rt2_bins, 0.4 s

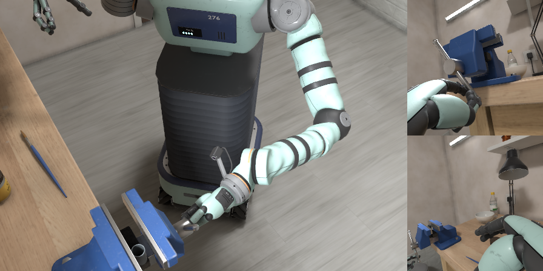R 450 -215 1100, 39 73 -57, 92 -35 18, 81, tips 13 -10 103, 18 89 104, 3 90 105. L 725 81 839, 44 -70 -55, -81 -5 -58, 0, tips 28 -66 79, 17 -95 100, 4 -33 54. Camera 1118 213 1575, -65 -14 -75, -21 98 -1

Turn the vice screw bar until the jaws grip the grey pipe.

0 127 127 128 128 128 128 0 128 128 128 128 128 128 128 128 128 129 127 189 128 128 128 255 128 128 128 130 130 129 128 128 128
